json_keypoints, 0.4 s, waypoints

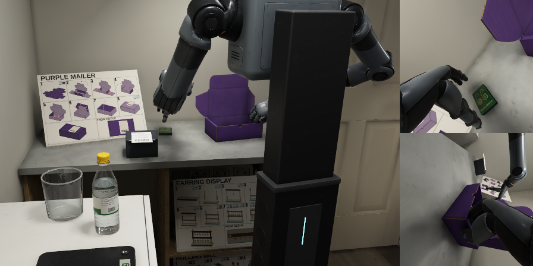R 520 -192 909, 61 1 -79, -1 100 0, 4, tips 18 39 122, 25 58 123, 6 60 122, -14 59 122. L 647 199 937, 12 18 -98, -95 31 -6, 92, tips 16 8 123, 28 -100 125, 6 -101 125, -17 -101 121. Base. Camera -1048 625 1457, 89 -31 -33, -32 -95 2
{"right": {"points": [446.7, -193.5, 1003.6, 520.3, -204.2, 908.6, 520.0, -180.4, 908.8], "thumb": [17.6, 38.6, 121.6], "index": [24.6, 58.4, 123.3], "middle": [5.6, 59.5, 122.2], "ring": [-13.6, 58.5, 121.7]}, "left": {"points": [633.2, 177.2, 1054.3, 594.1, 216.5, 934.0, 700.5, 181.9, 940.3], "thumb": [16.2, 7.8, 123.3], "index": [28.5, -100.4, 124.9], "middle": [5.6, -101.1, 124.9], "ring": [-17.4, -101.0, 121.4]}, "base": [0.0, 0.0, 0.000]}

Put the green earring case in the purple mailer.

{"right": {"points": [446.3, -193.6, 1001.8, 519.6, -202.6, 906.7, 519.3, -182.6, 906.7], "thumb": [22.3, 62.7, 110.6], "index": [23.6, 41.4, 115.4], "middle": [5.6, 53.8, 119.4], "ring": [-13.6, 61.0, 122.4]}, "left": {"points": [648.4, 177.2, 1048.4, 606.5, 214.1, 928.3, 714.8, 186.4, 934.2], "thumb": [16.4, 7.2, 123.4], "index": [28.2, -99.6, 124.9], "middle": [5.6, -101.3, 124.8], "ring": [-17.3, -101.2, 121.3]}}
